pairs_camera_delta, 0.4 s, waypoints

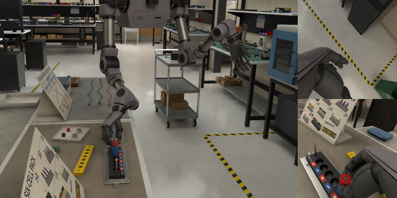R -148 190 1397, 20 98 -4, -79 14 -60, 19, tips 15 30 124, 22 65 125, 5 64 125, -12 43 56, -28 40 51. L 530 -195 1680, 38 77 -51, -27 -44 -86, 96, tips 15 12 123, 26 -105 124, 5 -106 125, -16 -106 122, -40 -102 103. Base. Camera 672, 2 -96 -29

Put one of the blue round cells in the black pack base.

R: position x=+0 y=+9 z=+3 grip=-14 thumb thumb_x=+1 thumb_y=+10 thumb_z=-2 index index_x=+0 index_y=-7 index_z=-2 middle middle_x=+0 middle_y=-5 middle_z=-2 ring ring_x=+0 ring_y=+0 ring_z=+0 little little_x=+0 little_y=-1 little_z=+1 | L: position x=+0 y=+0 z=+1 rotation rx=+0.1 ry=-0.1 rz=-0.1 thumb thumb_x=+0 thumb_y=+0 thumb_z=+0 | base forward=+0 left=+0 turn_left=+0.0
